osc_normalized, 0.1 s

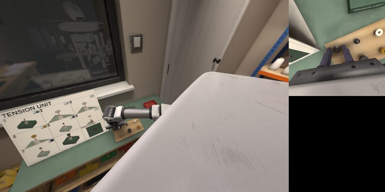R 614 -239 32, 26 -17 -95, -54 -84 0, 34. Base. Camera 225 -66 610, 50 -60 -62, -76 -64 0

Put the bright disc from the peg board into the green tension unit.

[0.001, -0.001, -0.002, 0.000, 0.000, 0.000, 0.39, 0.000, 0.000, 0.000]
